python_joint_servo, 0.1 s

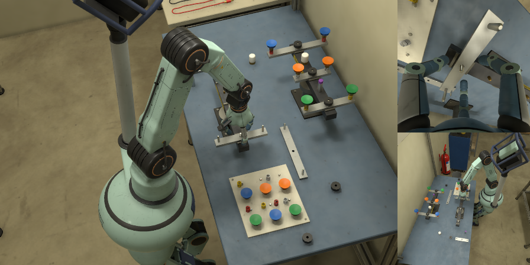R joints -26 14 133 -6 27 -59, 303 152 110, 1 1 -100, -1 100 1, 64, tips 0 -40 147, 35 20 147, -34 20 147. Torso joints 287. Base. Camera 23 -990 1597, 7 62 -78, 97 -23 -9
arm.servo_j([-0.446, 0.243, 2.316, -0.112, 0.464, -1.036])
arm.gripper.move(0.064)
arm.move_thumb(0.000, -0.040, 0.147)
arm.move_index(0.035, 0.020, 0.147)
arm.move_middle(-0.034, 0.020, 0.147)
torso.move(0.287)
base.move(0.000, 0.000, 0.000)

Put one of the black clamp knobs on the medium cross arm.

arm.servo_j([-0.447, 0.238, 2.315, -0.111, 0.470, -1.038])
arm.gripper.move(0.063)
arm.move_index(0.034, 0.020, 0.147)
